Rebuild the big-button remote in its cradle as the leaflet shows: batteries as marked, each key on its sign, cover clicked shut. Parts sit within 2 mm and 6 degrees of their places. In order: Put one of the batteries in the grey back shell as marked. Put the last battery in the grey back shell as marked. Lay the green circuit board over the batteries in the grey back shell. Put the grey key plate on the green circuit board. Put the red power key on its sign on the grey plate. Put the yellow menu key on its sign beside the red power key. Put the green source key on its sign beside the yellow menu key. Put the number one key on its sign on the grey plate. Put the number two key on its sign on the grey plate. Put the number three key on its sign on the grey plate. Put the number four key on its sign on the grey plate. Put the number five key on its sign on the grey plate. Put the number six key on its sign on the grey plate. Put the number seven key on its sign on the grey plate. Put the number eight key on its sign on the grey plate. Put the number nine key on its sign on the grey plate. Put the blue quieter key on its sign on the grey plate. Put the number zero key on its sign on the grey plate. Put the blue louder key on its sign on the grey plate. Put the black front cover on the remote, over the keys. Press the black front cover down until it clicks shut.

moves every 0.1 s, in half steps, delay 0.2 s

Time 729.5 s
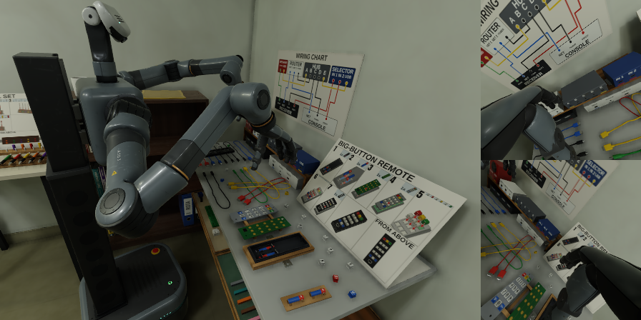C526 R525572401500600500582500558096t517487622i529606624m506607625r482607621e447574343 L513569513501600500418500442096t517513622i529394623m506393625r482393621e418528549

hold
Rm500498500
Rm500481499r501490501
Rm500456486r504458495
Ri500499500m500444464r505437468
Rm500457457r504448448
Rm500481468r501475453
Rm500495486
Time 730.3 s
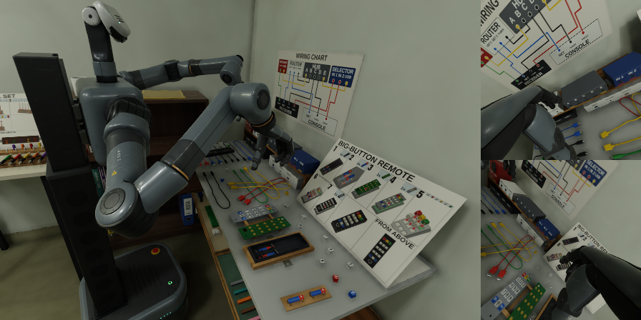C526 R525572401500600500582500558073t517487622i529605624m506549593r487544592e447574343 L513569513501600500418500442096t517513622i529394623m506393625r482393621e418528549

Rm500499494r500500492
Ri500499501m500500495
R500498500t500506502i499489502
R500496500t500511502i498483500m500500498
Rt500512502i499486499
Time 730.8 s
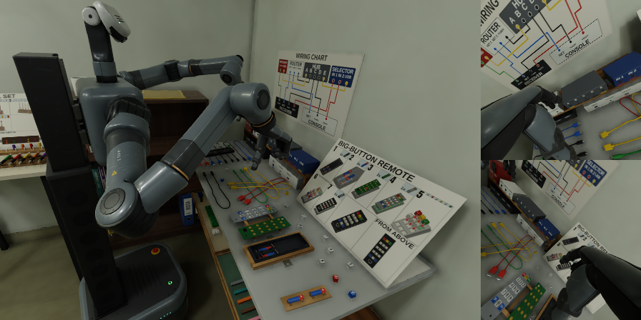C526 R525572401500600500582500558069t517488622i529602625m506544575r487540567e447574343 L513569513501600500418500442096t517513622i529394623m506393625r482393621e418528549

Rt500511500i499490493
Rt500510494i499490486
Rt500509491i499489486
Rt500511485i499490491
Rt500511488i499490497
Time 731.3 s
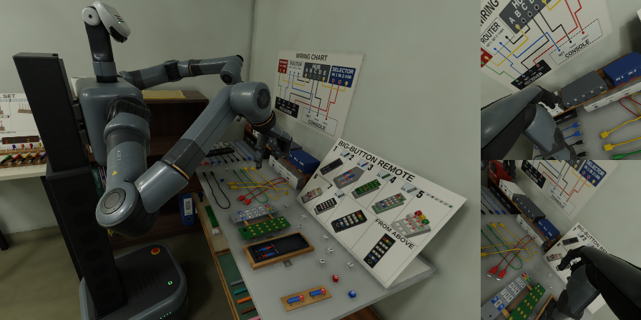C526 R525571401500600500582500558038t517507620i527578612m506544575r487540567e447574343 L513569513501600500418500442096t517513622i529394623m506393625r482393621e418528549

R500490500t500510492i499489499e500490500 L500490500e500490500
R500474500t500510497i499495500e500476500 L500474500e500474500
R498462501t500511499i499495500e500462500 L498462501e500462500
R497460500t500501500i500499500e497460500 L497460500e500460500
R497468500t501500499i500496498m500500497r500500497e497468500 L497468500e500468500
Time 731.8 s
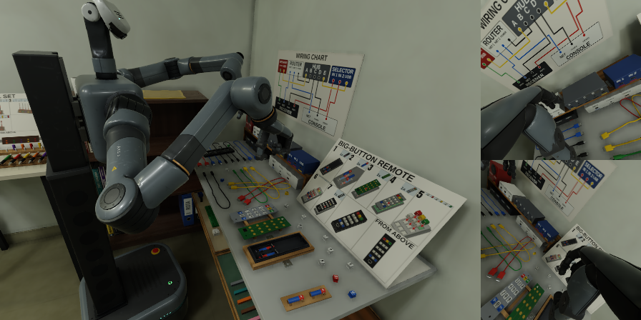C526 R525566402500600501582500558016t517523608i526567609m506544575r487540567e447569343 L514564513501600500418500442096t517513622i529394623m506393625r482393621e418523549

R500484500t500498500i500499500m500500501r500500499e500482500 L500484500e500484500
Rt500503500m500500501r500500501
Rt500504501r500500502
Rt500504500r500500501
Rt500501499i500498499m500500499
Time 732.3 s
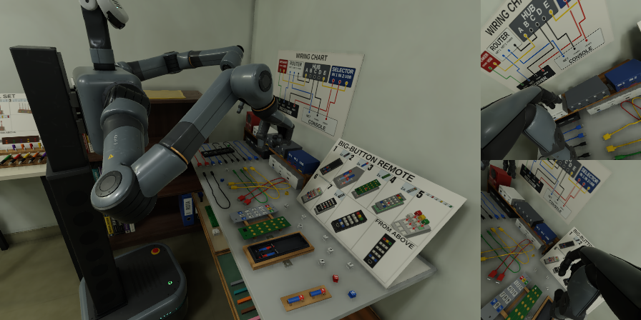C526 R525562402500600500582500558012t517525608i526564609m506544575r487540567e447565342 L514560513501600500418500442096t517513622i529394623m506393625r482393621e418518549

Rt500500499i500499500m500500499
Rt500501500i500499500 B500500508
Rt500503499i500497499m500500498r500500498 B500500524
R500500503t500502500i500501500m500500501r500500499 L500500503 B500500543
Rr500500501 L498500507 B500500554
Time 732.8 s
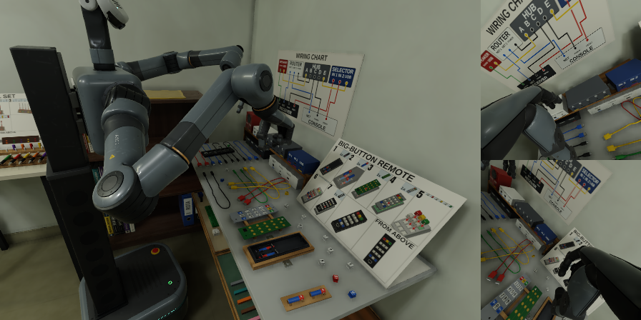C526 R526562405500600501580499560009t518528607i525563609m506544574r487540567e450565344 L512560516501600500420500440096t517513622i529394623m506393625r482393621e415518550

R498498507r500500501 L496500508 B500500555
B500500545
B500500527
R502500493 L502498493
L504500492
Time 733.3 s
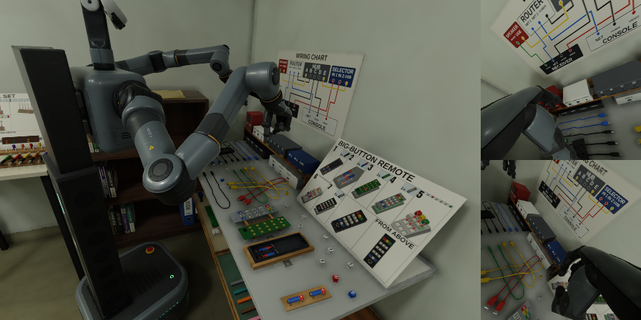C526 R530562433500600500568500573009t518529607i526564609m506544575r487540567e466565358 L496560540501600499432500427096t517513622i529394623m506393625r482393621e395518555

hold
R499500498 L500500500
hold
hold
hold
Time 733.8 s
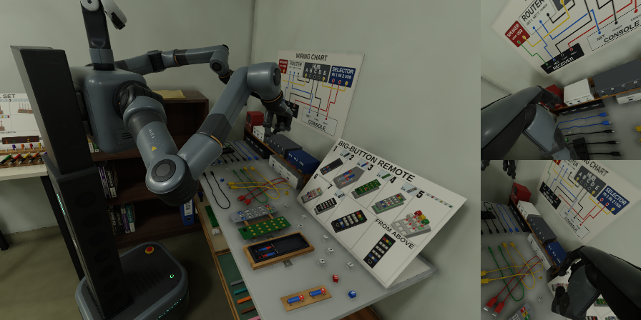C526 R530562431500600501569500573009t518529607i526564609m506544575r487540567e465565358 L497560538501600500431500427096t517513622i529394623m506393625r482393621e396518554

hold
R507518474500520500500
R514536445502542499500
R518546429502554499500
R519550425502558499500
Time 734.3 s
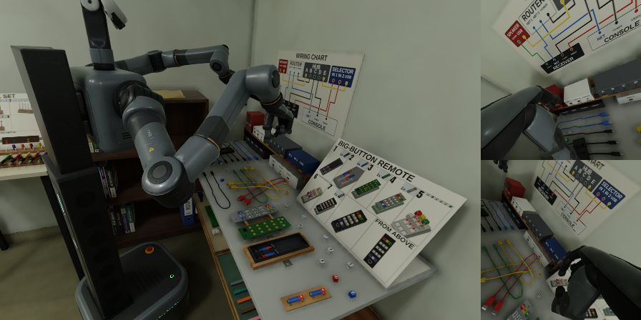C526 R532566425500600501579499561009t518529607i526564609m506544575r487540567e460568356 L497560538501600500431500427096t517513622i529394623m506393625r482393621e396518554

R521550424502558499500
R522550426500558497500
R522552426499560498500
R521552424499560498500
R521552421499560498500e476508499
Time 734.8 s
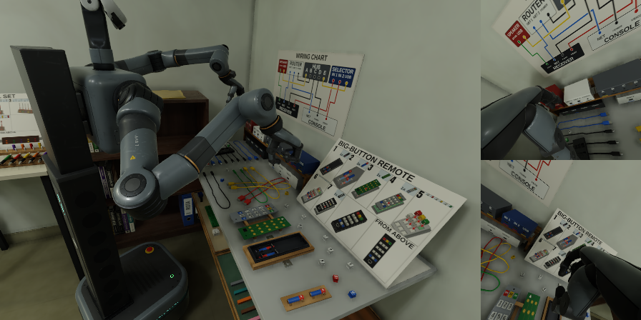C526 R538580404502600502599498510009t518529607i526564609m506544575r487540567e447573354 L497560538501600500431500427096t517513622i529394623m506393625r482393621e396518554

R523552423499560498500e482510499
R523552423499560498500e491512505
R521550424500560497500e499514508
R521550424499560498500e508514509
R524552424499560498500e516516513
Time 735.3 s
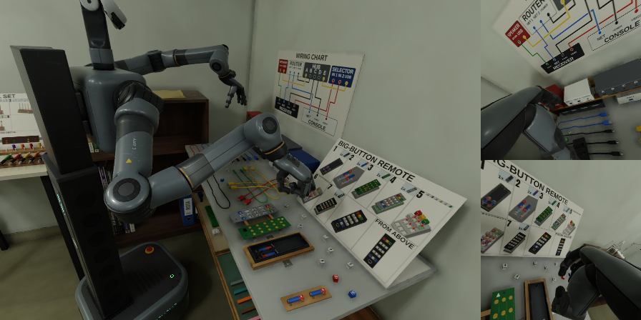C526 R544594383504600501589497454009t518529607i526564609m506544575r487540567e443577355 L497560538501600500431500427096t517513622i529394623m506393625r482393621e396518554

R525552423497560497500e523516515
R523552423497560497500e528516519
R523550423499560498500e535514521
R523548423497560500500
R523548423496560498500
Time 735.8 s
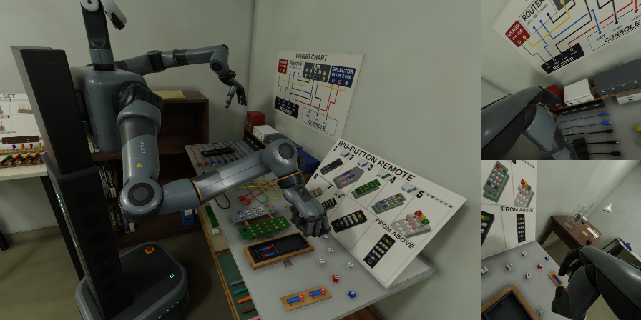C526 R550609361504600498550496414009t518529607i526564609m506544575r487540567e450581360 L497560538501600500431500427096t517513622i529394623m506393625r482393621e396518554

R522552426496558498500
R521558437497548497500
R517564451499536498500
R509560472499520498500e521504516
R504548492
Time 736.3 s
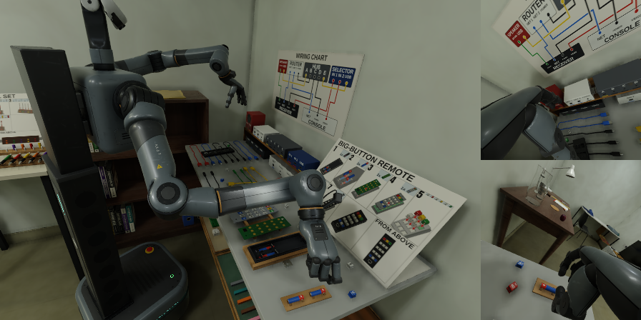C526 R555625343503600495505495400009t518529607i526564609m506544575r487540567e462584368 L497560538501600500431500427096t517513622i529394623m506393625r482393621e396518554

R500526500
R498508501
hold
hold
R497512503
R493524503
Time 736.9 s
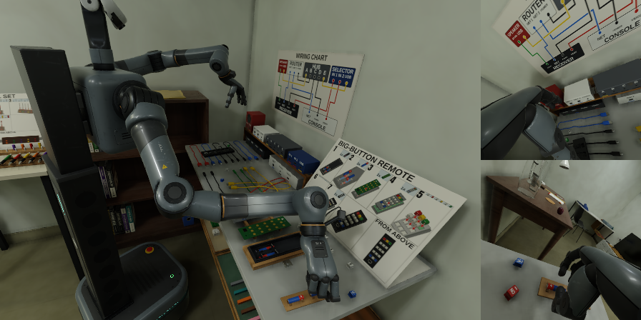C526 R555631342503600494502494400009t518529607i526564609m506544575r487540567e462585369 L497560538501600500431500427096t517513622i529394623m506393625r482393621e396518554

R494524502
R498518501
R500510500
hold
hold
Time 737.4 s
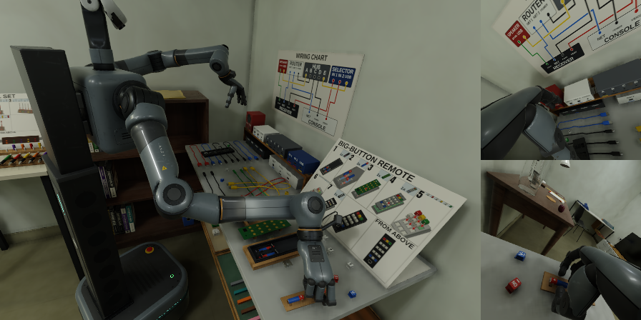C526 R554636343503600494502494400009t518529607i526564609m506544575r487540567e461586370 L497560538501600500431500427096t517513622i529394623m506393625r482393621e396518554

Rt500502500i500497500
Rt500505500i500495500
hold
Ri500495500
Ri500495500
Rt500501500i500495500
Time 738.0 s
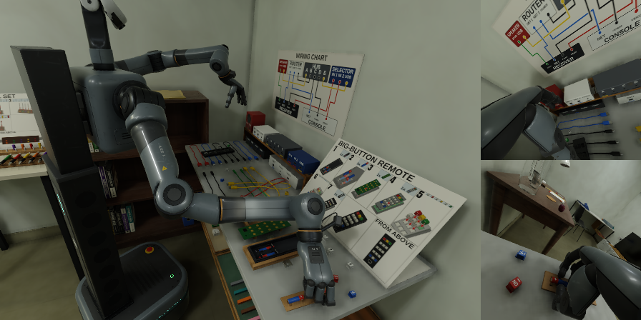C526 R554636343503600494502494400002t518533607i525560609m506544575r487540567e461586370 L497560538501600500431500427096t517513622i529394623m506393625r482393621e396518554

Rt500502500i500495500
Rt500499500i500499500
Rt500501499i500498498m500500499r500500499
Rt500503498i500497497m500500497r500500497
hold
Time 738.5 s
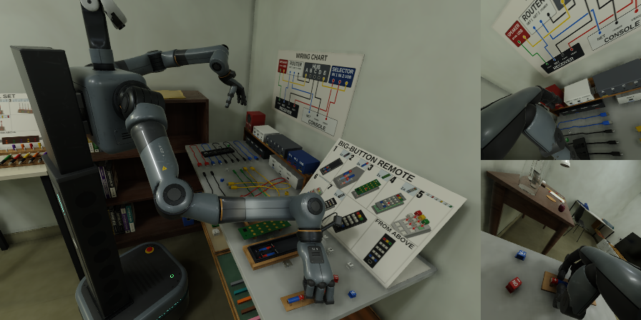C526 R554636343503600494502494400000t518533607i525555609m506544575r487540567e461586370 L497560538501600500431500427096t517513622i529394623m506393625r482393621e396518554

Rt501504499i500497499m500500497r500500497
Rm500500497r500500497
Rm500500497r500500497
Ri500496498m500500497r500500497
Rm500500497r500500497
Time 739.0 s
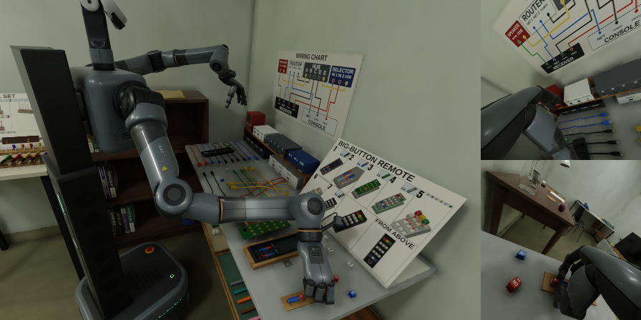C526 R554636343503600494502494400000t517535607i525555609m506544571r487540562e461586370 L497560538501600500431500427096t517513622i529394623m506393625r482393621e396518554

R500496500
R500492500m500500497r500501498
R500486500
R498478501
R498458501503500500500
